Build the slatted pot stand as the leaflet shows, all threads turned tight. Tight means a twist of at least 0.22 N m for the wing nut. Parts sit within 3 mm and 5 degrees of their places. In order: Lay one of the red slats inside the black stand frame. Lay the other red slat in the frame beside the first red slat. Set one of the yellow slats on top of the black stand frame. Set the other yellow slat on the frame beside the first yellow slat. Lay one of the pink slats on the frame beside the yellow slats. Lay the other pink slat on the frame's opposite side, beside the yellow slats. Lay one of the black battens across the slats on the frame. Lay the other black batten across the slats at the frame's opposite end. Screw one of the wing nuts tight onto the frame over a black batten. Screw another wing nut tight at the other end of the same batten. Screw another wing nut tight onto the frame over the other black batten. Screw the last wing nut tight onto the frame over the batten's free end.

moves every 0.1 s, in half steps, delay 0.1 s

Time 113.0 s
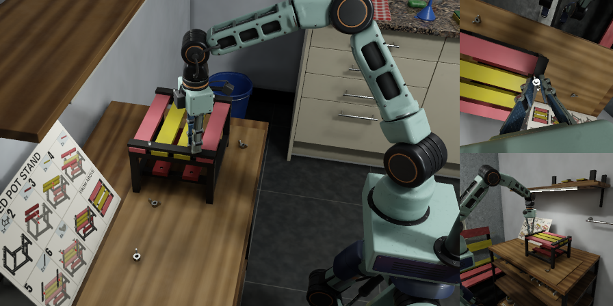C539 R482710515500600499524499403017e566613512

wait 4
R500494500
R500492500
hold
hold
R502500500
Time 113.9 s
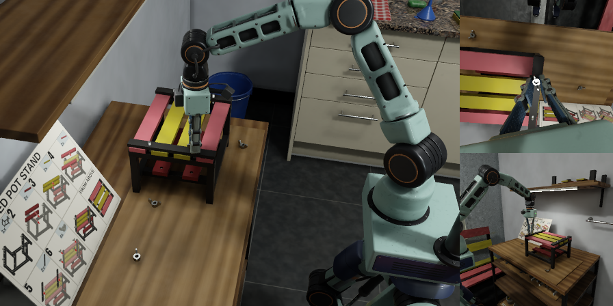C539 R482710515500600499519499402017e566612511

hold
hold
hold
R502498500500500500529
hold
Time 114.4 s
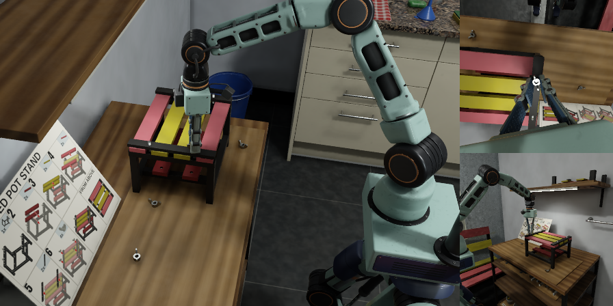C539 R482711515500600499519499402017e566612511

hold
R500502500
hold
hold
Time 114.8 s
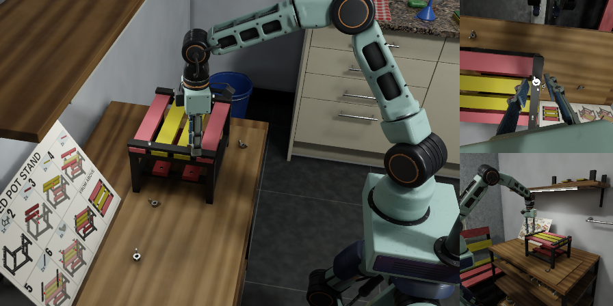C539 R482710515500600499519499402046e566612511

R500498500500486500500
R500496500500444500500
R498494502500406500500
R498496502500392500500
